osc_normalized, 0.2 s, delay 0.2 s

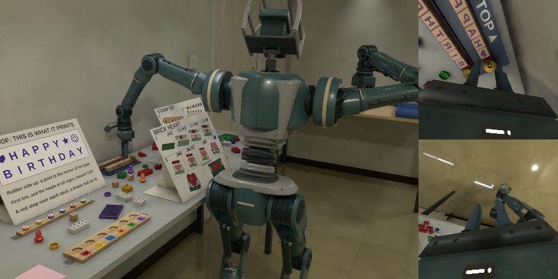R 339 -300 345, 1 1 -100, -88 -48 -1, 31. L 94 717 43, 0 1 -100, 66 75 0, 32. Base. Camera -1398 -422 633, 87 41 -27, 43 -90 2

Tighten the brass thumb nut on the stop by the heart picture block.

[0.000, 0.000, 0.000, 0.000, 0.000, 0.000, 0.44, 0.004, 0.014, -0.003, 0.000, -0.001, 0.620, 0.24, 0.000, 0.000, 0.000]
